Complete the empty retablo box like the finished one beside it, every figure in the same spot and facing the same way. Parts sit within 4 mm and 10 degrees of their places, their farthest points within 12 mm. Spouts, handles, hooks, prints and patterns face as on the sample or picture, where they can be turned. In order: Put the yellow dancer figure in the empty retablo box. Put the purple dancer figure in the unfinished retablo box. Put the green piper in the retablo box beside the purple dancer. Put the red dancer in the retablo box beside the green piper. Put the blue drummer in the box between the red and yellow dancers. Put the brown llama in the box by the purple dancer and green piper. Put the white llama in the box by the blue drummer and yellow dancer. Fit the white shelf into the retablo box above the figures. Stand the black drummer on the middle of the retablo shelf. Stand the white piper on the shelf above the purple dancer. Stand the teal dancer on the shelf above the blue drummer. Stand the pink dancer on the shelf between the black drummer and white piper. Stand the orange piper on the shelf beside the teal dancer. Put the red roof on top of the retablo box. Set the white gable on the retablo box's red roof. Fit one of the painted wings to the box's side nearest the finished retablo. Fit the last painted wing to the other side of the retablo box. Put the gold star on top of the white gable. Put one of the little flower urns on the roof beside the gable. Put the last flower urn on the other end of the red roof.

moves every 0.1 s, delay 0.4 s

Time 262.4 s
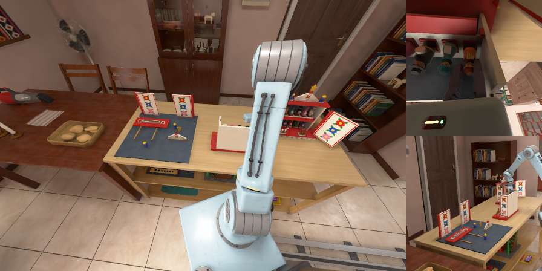C549 R572634378503599483598501520020e543532330 E481549

hold
R500499500
R500500500
hold
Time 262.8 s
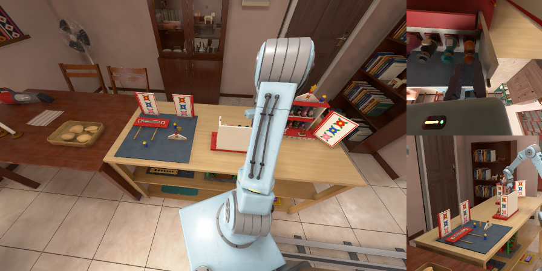C549 R572628379503599483598501520020e543530327 E481549

R500500501
R499498505
R497497511
R492496521501499501500
R484497528502497502500
R472500532503494504500
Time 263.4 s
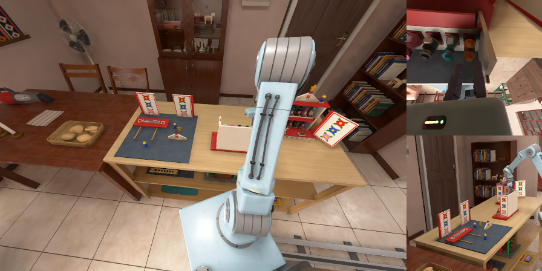C549 R572627379503599483598501520020e543530326 E481549

R461505531505492505500
R455509526506490506500
R451512521507489507500
R450513519507488508500
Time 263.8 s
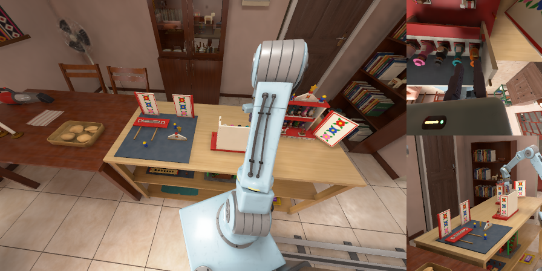C549 R568625387502599485598502521020e542532330 E481549

R449514518507488508512
R449514517507489508500e495507508
R448514517507488508500e496508510
R450513517507488508500
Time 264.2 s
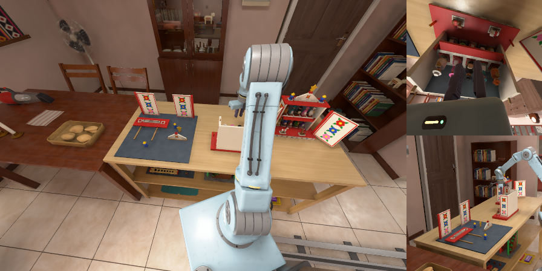C549 R549629399494600493593508535020e538535335 E481549

R449514516508488508500
R449513516508488508500
R449513516507488508500
R449514516507488508500
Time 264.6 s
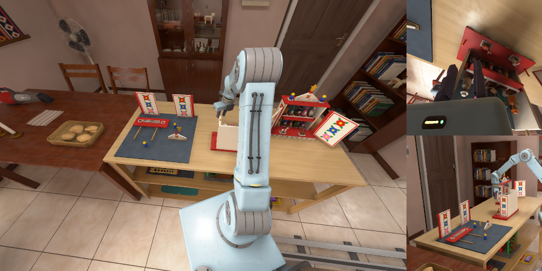C549 R526634406483599500584514553032e535538339 E481549

R449514516508488508500
R449513516508488508500e495521519
R449513515507488508500e495523520
R450513515507488508500e493525520
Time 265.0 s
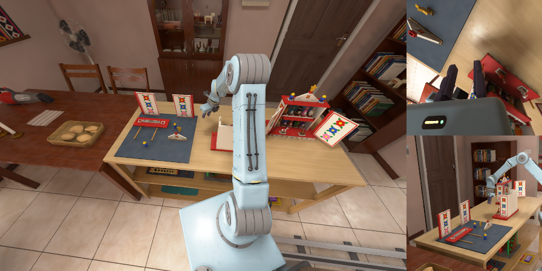C549 R503641413470595507571517569032e531544345 E481549

R449513515508488508500e491528520
R448514515508488508500e490531520
R448514514508487508500
R449513513508487508500
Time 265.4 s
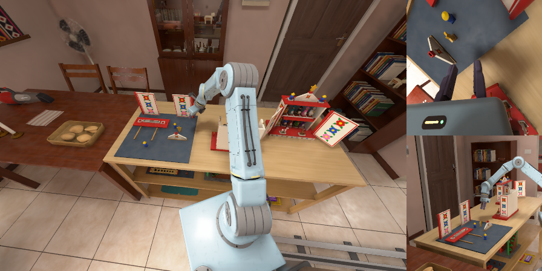C549 R481647420458590510555517582032e528553353 E481549

R449513513508488508500
R449514513507488508500
R450514512507489507500
R450514511506491506500
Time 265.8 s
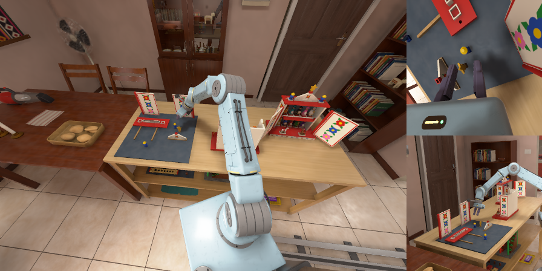C549 R458652426445583511536512592032e523566362 E481549

R452513508505492505500
R462511506503495504500
R474508504502498502500
R484504503501499501500
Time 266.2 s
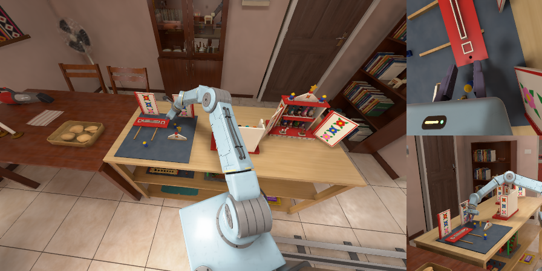C549 R435658431434575508518505598032e513584368 E481549

R491502501
R497501501
R499501500
R499501500
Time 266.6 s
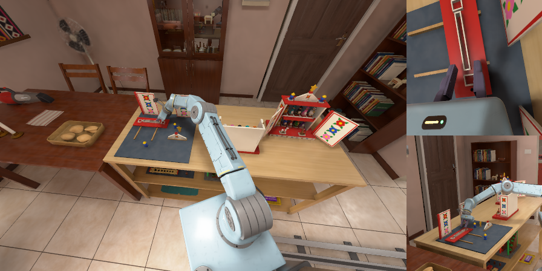C549 R419663433430571506510501599032e501599368 E481549

hold
hold
hold
hold
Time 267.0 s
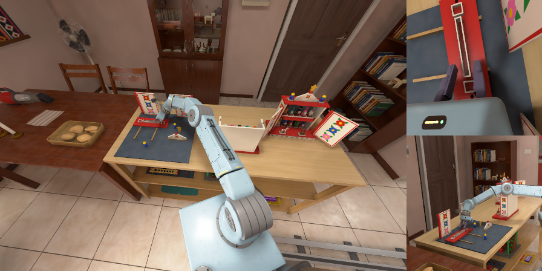C549 R416664434429570506510501600032e498602368 E481549

R498501498
R496502495
R493506494500499500500
R492509494
R493511496
R496509499
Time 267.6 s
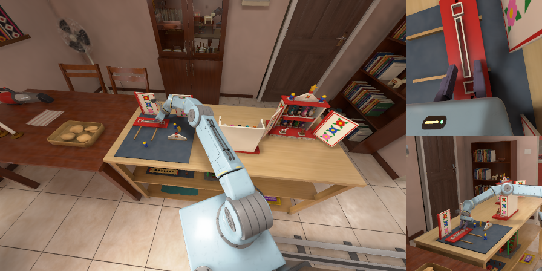C549 R416664433429570506510501600032e498602368 E481549

R497508499
R497506498
hold
hold
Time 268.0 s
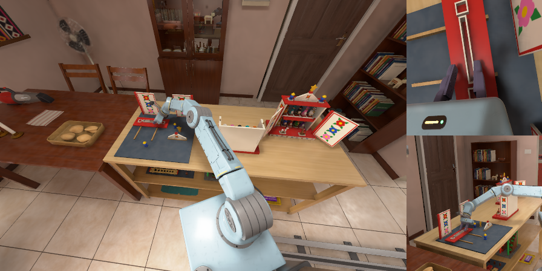C549 R413667431429570505509501600032e496604368 E481549

R500501500500500500468
hold
hold
hold
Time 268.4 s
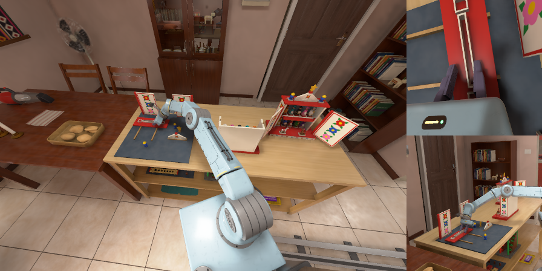C549 R412670430429570506509501600032e495606367 E481549

hold
hold
hold
R500498500
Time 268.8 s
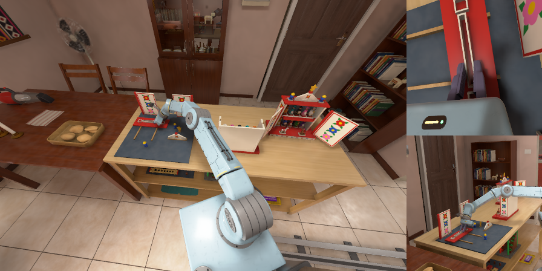C549 R412670431429570506509501600015e496606367 E481549

R500495500
R500489500
R500486500
R500488500
